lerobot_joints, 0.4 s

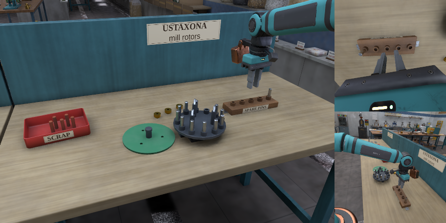R joints 40 2 103 0 75 -17, 527 -395 908, 0 1 -100, 40 92 1, 22. Base. Camera 225 545 1294, 53 -70 -48, -79 -61 0
{"j1.pos": 40.4, "j2.pos": 2.1, "j3.pos": 103.0, "j4.pos": 0.4, "j5.pos": 74.9, "j6.pos": -17.1, "grip.pos": 20, "forward.pos": 0.0, "left.pos": 0.0, "turn_left.pos": 0.0}

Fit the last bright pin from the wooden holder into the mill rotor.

{"j1.pos": 48.5, "j2.pos": 4.9, "j3.pos": 102.3, "j4.pos": -0.2, "j5.pos": 72.5, "j6.pos": -29.1, "grip.pos": 20, "forward.pos": -0.1, "left.pos": -0.1, "turn_left.pos": 0.0}
